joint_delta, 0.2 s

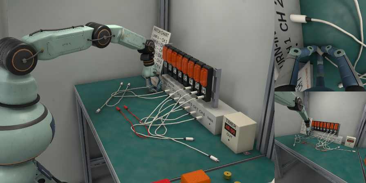R joints -26 76 34 -14 58 -121, 647 289 18, 16 -8 -98, -88 44 -18, 14, tips 0 -19 146, 10 5 146, -13 7 147. Torso joints 280. Base. Camera 23 -1136 681, 32 86 -40, 94 -35 -2

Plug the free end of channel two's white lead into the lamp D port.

R500503495502503498486t500506497i490496495m510494494 B500500500
